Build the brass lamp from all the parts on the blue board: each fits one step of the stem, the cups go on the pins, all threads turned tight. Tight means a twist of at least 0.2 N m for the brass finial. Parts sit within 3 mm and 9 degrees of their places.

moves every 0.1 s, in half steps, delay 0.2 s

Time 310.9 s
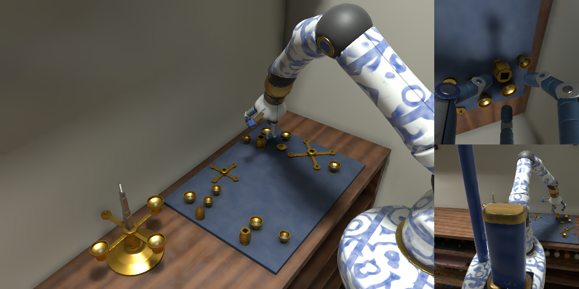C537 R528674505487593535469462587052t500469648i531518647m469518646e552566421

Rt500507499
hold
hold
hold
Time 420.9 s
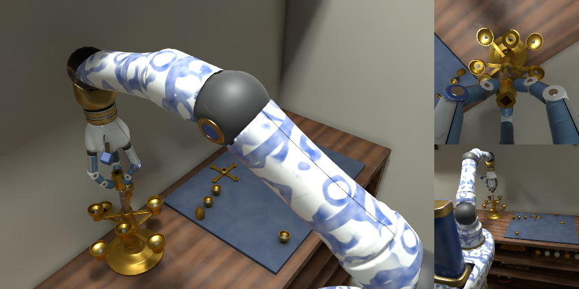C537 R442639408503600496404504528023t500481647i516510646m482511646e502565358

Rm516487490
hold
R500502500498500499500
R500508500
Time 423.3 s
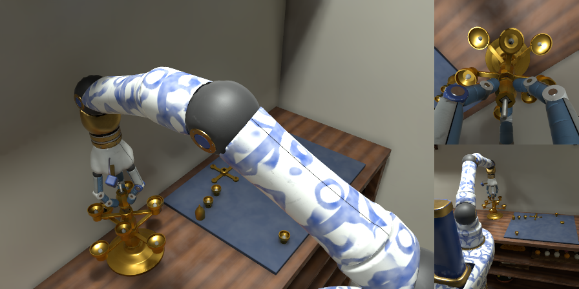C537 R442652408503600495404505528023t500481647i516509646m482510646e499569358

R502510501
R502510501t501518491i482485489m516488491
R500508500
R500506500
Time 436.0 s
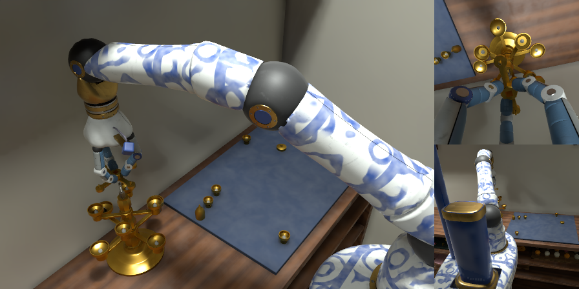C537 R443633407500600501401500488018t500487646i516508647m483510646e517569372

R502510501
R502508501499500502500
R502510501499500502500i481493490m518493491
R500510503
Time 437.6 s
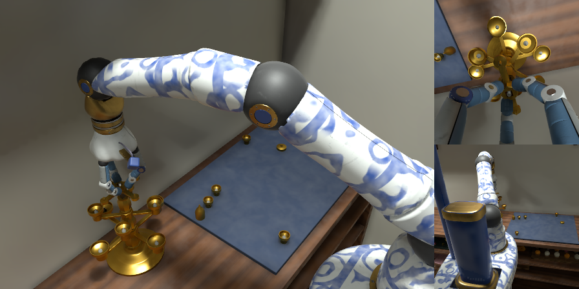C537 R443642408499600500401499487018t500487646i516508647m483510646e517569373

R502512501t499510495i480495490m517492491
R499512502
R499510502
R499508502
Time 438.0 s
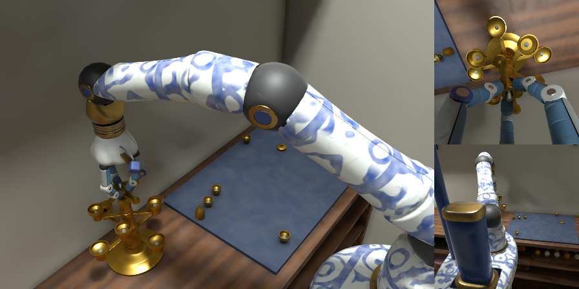C537 R443645408499600500401499487018t500487646i516507647m483510646e517570373

R499506502500496500500
R499504502
R499504502500496500500
R499504502500496500500
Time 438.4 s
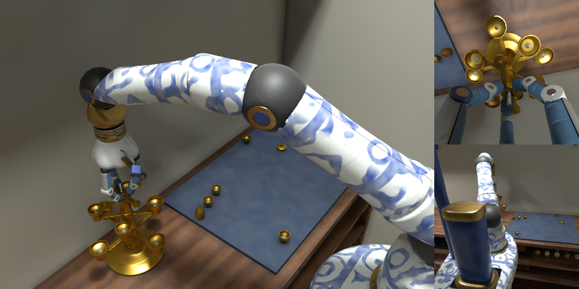C537 R443647408499600500401499486018t500487646i516508647m483510646e516570373

hold
R500500500
R499500502500502500500
hold
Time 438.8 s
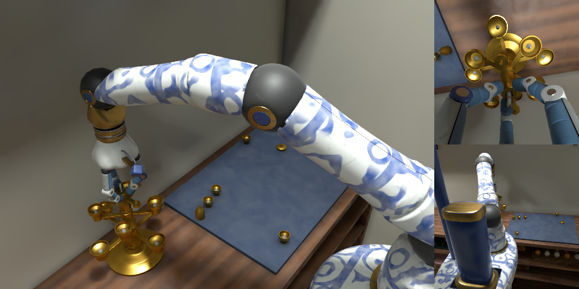C537 R443647408499600500401499483018t500487646i516508647m483510646e516570373

hold
hold
hold
R500500500
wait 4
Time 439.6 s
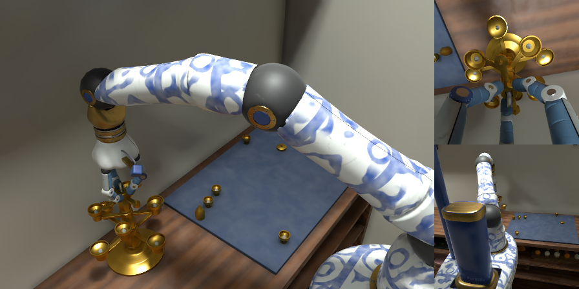C537 R443647408499600500401499484018t500487646i516508647m483510646e516570373

R500498500t499509495m518493491
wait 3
R500500500t499506497i487496494m512495495
Rt500501499i497499499m503499499
Rt500499500i501500500m499500500
Rt500499500i501501500m499501500
Rt500498500i501501500m499501500
Rt500498500i502501500m498502500
Rt500492500i506504499m494504500
Rt500491500i505504499m492505500
Rm492505501
Ri501501500
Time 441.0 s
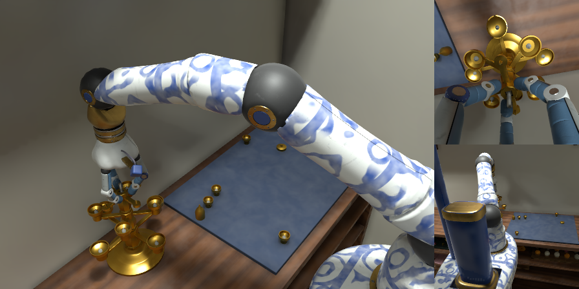C537 R443647408499600500401499484026t500482646i520510647m480512646e516570373

Rm496502500
Rm497501500
hold
Rm501499500
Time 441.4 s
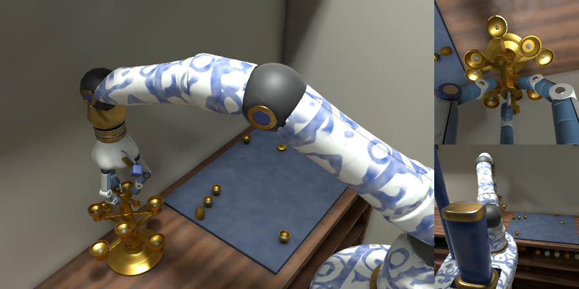C537 R443647408499600500401499484039t500475646i523513646m473516646e516570373

Rm504498500
R500492500t500495500i503502500m502499500
R500472500
R504448505
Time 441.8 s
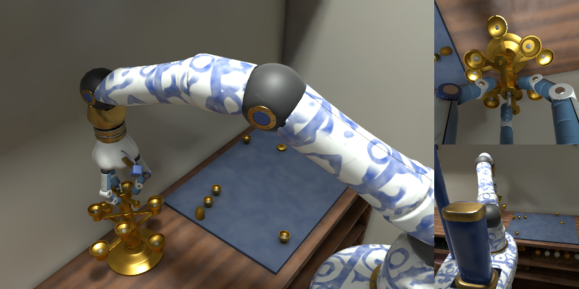C537 R443647408499600500401499484039t500475646i523513646m473516646e516570373

R514428515
R526428526
R541454539
R554484552
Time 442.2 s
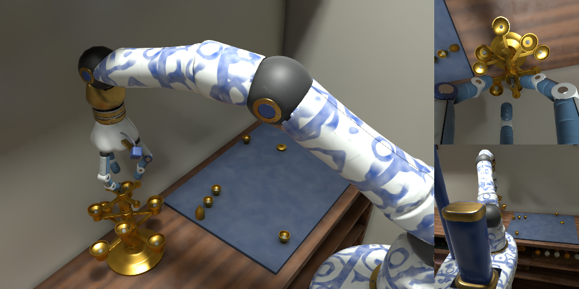C537 R445635410498600500401498484044t500470646i526515646m474515646e518568374

R568510567
R580524578
R587532585
R588534586501498498500
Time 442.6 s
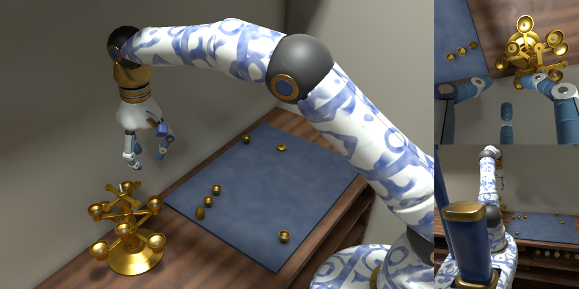C537 R458633422498600500401498484044t500470646i526515646m474515646e525562377

R588536586
R590536587
R590538588500498500500e522504538
R588538586
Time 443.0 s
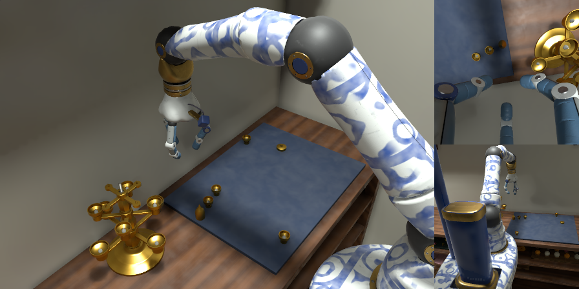C537 R476641440499600500401499483044t500470646i526515646m474515646e533558384

R588536586501498498500
R590536587
R590536588501498498500
R588536586
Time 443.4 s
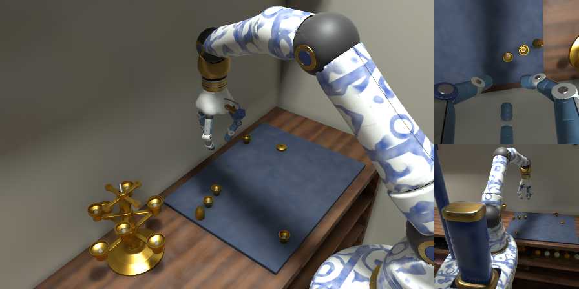C537 R495649459499600500402499482044t500470646i526515646m474515646e538560393

R587536588501498498500
R588536586
R588538586
R588538586502498501500
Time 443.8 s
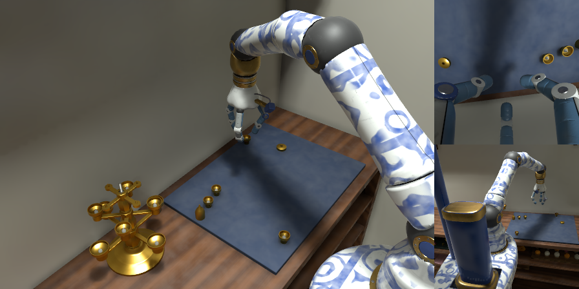C537 R514657477500600499402499480044t500470646i526515646m474515646e544566406

R588538586
R585540584501498498500
R576548573
R559552558
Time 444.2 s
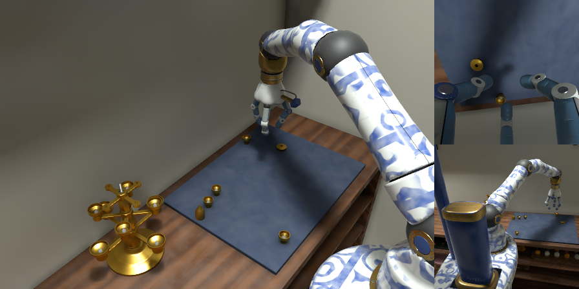C537 R533665495499600499402499479044t500470646i526515646m474515646e552577419

R535550537
R516540516
R502520504
hold
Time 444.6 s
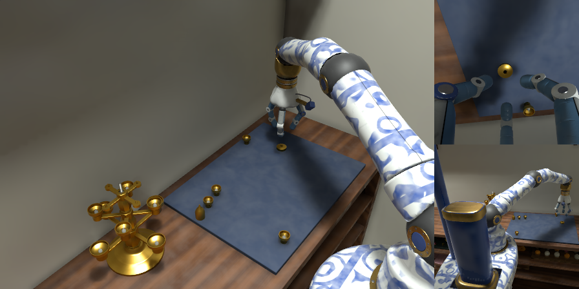C537 R544675506500600499402499479044t500470646i526515646m474515646e559592429

hold
R500500500
R500506500
R500528500
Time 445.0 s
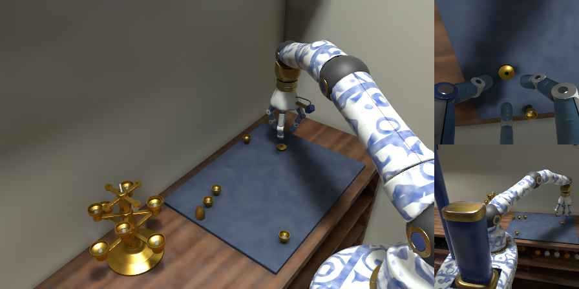C537 R544677506500600500402500479044t500470646i526515646m474515646e559593429

R500548500
R500558500
R500556500
R500546500
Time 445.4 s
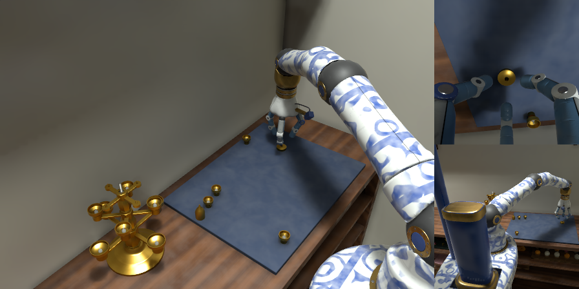C537 R544684506500600500402500479044t500470646i526515646m474515646e559596430

R500532500
hold
hold
R500500500
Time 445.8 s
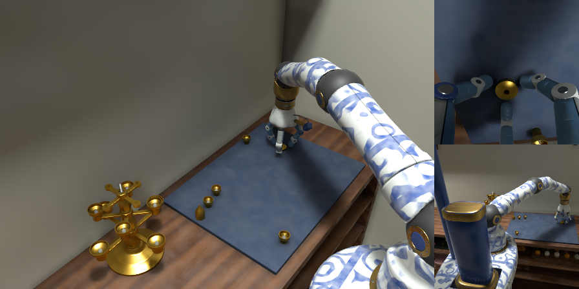C537 R544693506500600500402500479044t500470646i526515646m474515646e559602431

hold
Rt500502500i497498500m503499500
Rt500503500i496498500m504498500
Rt500503500
Rt500503500i496498500m504498500
Rt500503500i496498500m504498500
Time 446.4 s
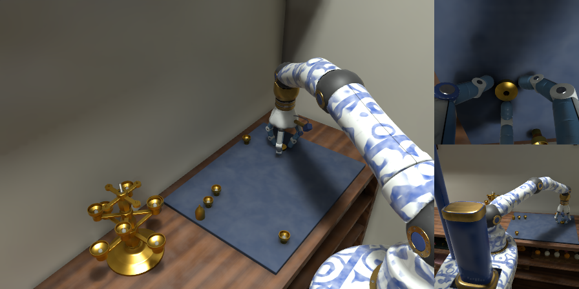C537 R544693506500600500402500479039t500472646i523513646m476514646e559602431

Rt500503500i496498500m503498500
Rt500503500i496498500m504498500
Rt500503501i496498500m504498500
Rt500503501i501500500m499500500
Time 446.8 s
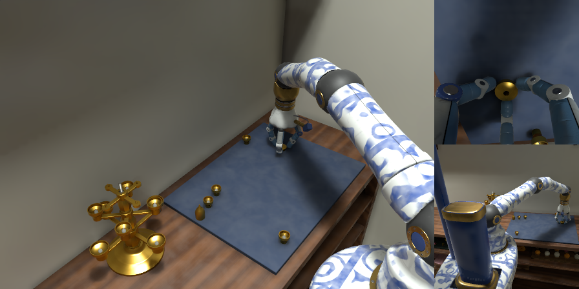C537 R544693506500600500402500479032t500475646i520511646m480512646e559602431

Rt500501500i497498499m503498499
Rt500505497i491495496m508495496
Rt500509495i486492493m514492493
Ri486492493m514492493
Rt500509496
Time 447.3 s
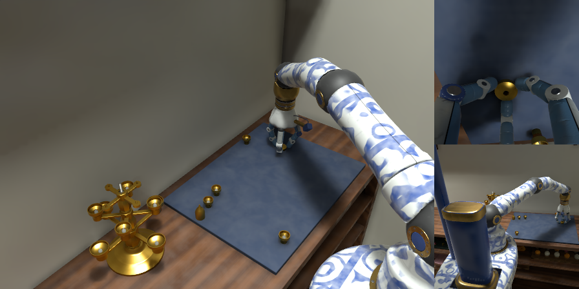C537 R544692506500600500402500479028t500477647i519511647m481511647e559602431

hold
Rm513494494
hold
R498492499
R498470499
R491446491e487456484
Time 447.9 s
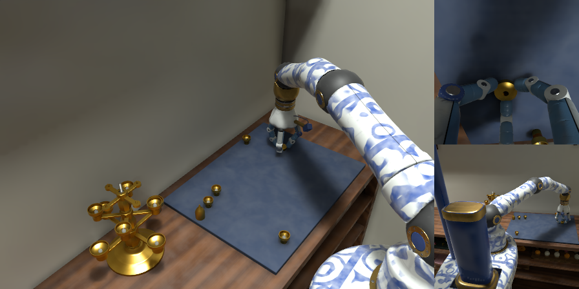C537 R544693506500600500402500479026t500478646i517510646m482510646e559602431

R472426471e475428470
R448422449
R429432431500500500500
R418442418
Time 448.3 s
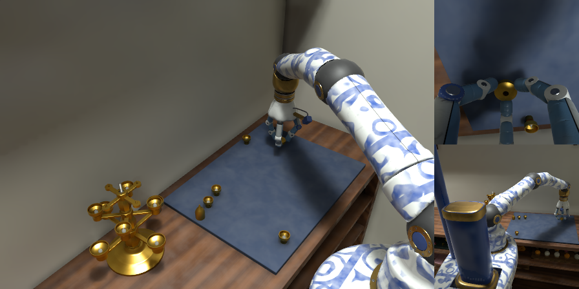C537 R541683504500600500402500479026t500478646i518510646m482510646e556593428

R410448412
R408450411
R408452411
R409452410
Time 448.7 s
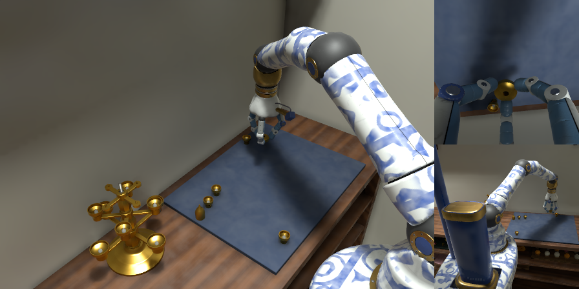C537 R524670488499600501402500479026t500478646i517510646m482510646e547575416

R409452410
R409452410499500502500
R408452411e469474439
R410452413
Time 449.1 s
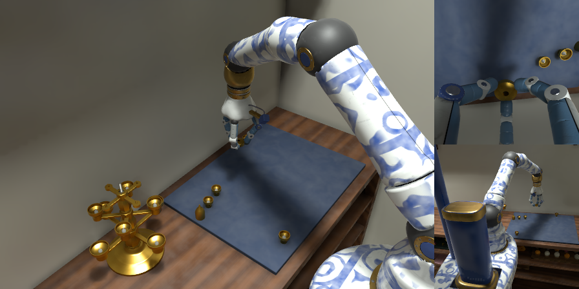C537 R505660469500600501402500479026t500478646i517510646m482510646e541565403

R408454411
R410452412
R410452413
R410452413
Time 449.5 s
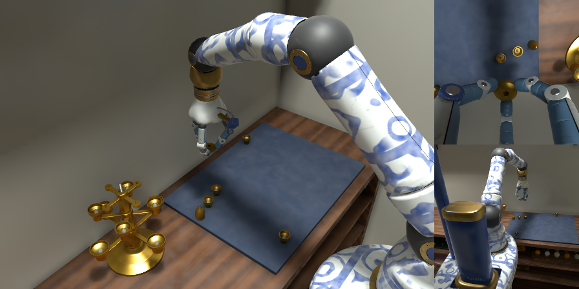C537 R489651452499600501402499479026t500478646i517510646m482510646e535560390

R410454413
R411454411
R411454411
R412458414
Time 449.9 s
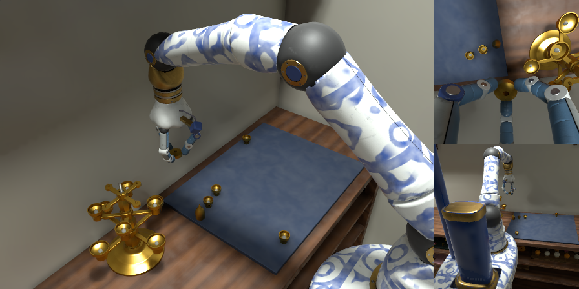C537 R467640432500600501402500479026t500478646i517510646m482510646e529560381

R417470420
R429488431500500503500
R455512456
R479524478i488492494m514495494
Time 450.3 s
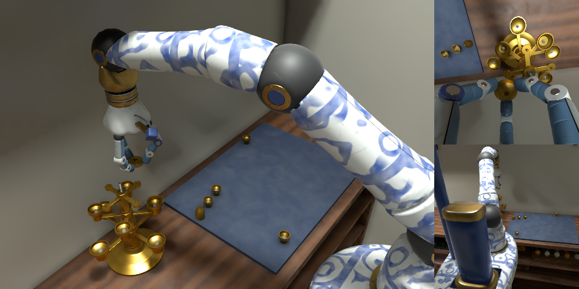C537 R449631413500600501402500479026t500478646i517510646m482510646e521566375

R493518495
R498504499
hold
hold
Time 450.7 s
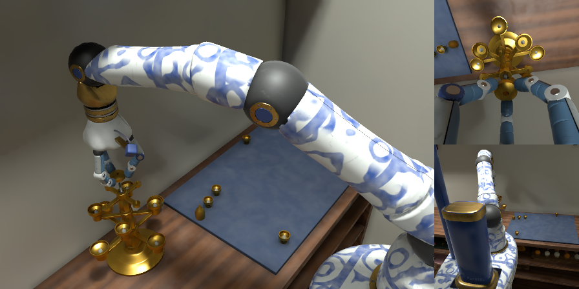C537 R442635407499600501402499479026t500478646i518510646m482511646e517569373

R500500500
R500504503
R500508503497500500500
R500510503
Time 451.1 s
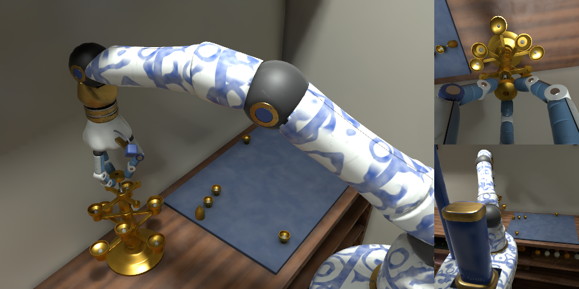C537 R442635407499600501402499479026t500478646i518510646m482511646e517569373

R500510503497500500500
R502512501
R502512501
R502510501
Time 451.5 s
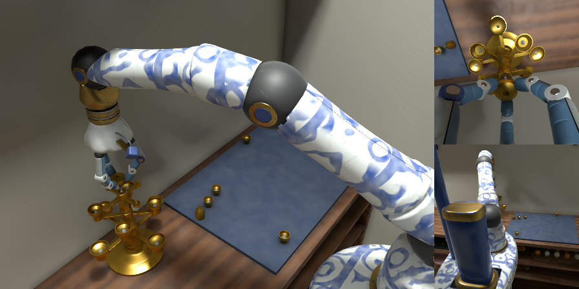C537 R442637408498600499402498479026t500478646i518510646m482511646e517570374

R500510500t500509496i487493494m512494494
R500510500
R500510500
R500510500
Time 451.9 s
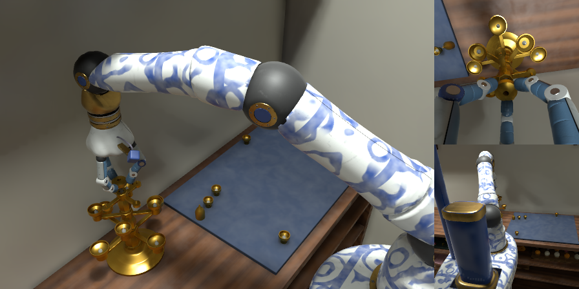C537 R442640408498600499402498479026t500478645i518510646m482511646e517570374

R500510500
R500510500
R500510500
R500508500
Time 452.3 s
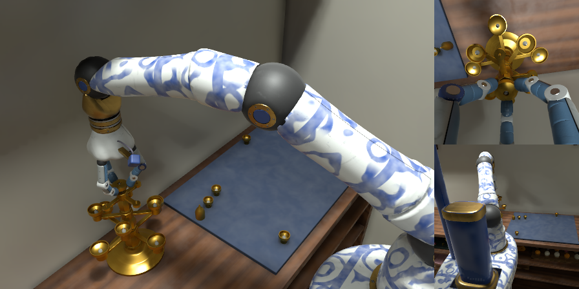C537 R442642408498600499402498479026t500478645i518510646m482511646e516571374

R500508500
R502506501
R502506501
hold
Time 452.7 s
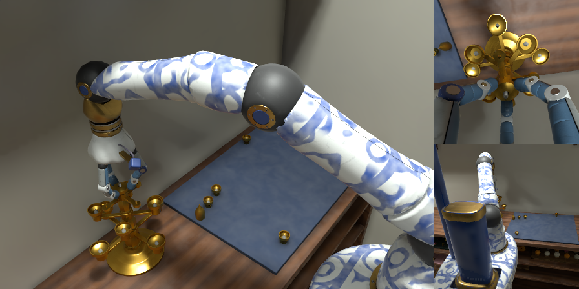C537 R442644408498600499402498479026t500478645i518510646m482511646e516571374

hold
R500502500t500506498i491495496m508496497
Rt500501499i498499499m502499499
Rt500499500i501500500m499500500
Rt500499500i501501500m499501500
Rt500498500i502501500m499501500
Rt500497500i502501500m498501500
hold
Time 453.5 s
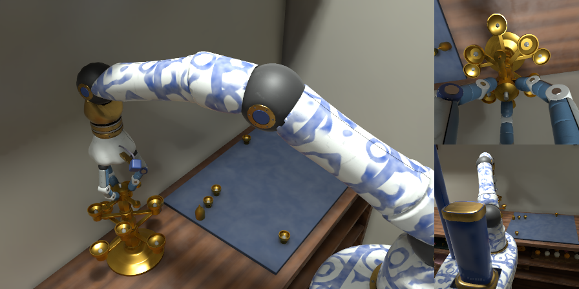C537 R442645408498600499402498479030t500476646i519511646m480512646e516571374

Rt500499500i503502500m498501500
Rt500500501i503502500m498501500
Rt500499501m498501500
hold
hold
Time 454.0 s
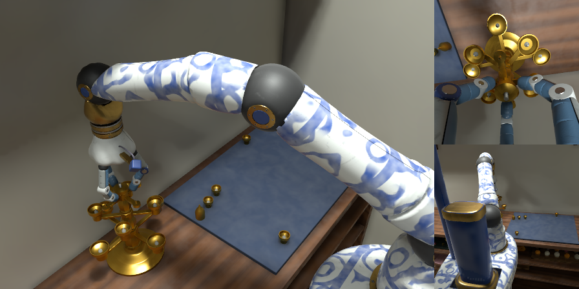C537 R442645408498600499402498479036t500474646i523513646m478513646e516571374

R500476500t500499500m499500500
R502452501
R511438505
R521440512
R537470524500498500500e524468497
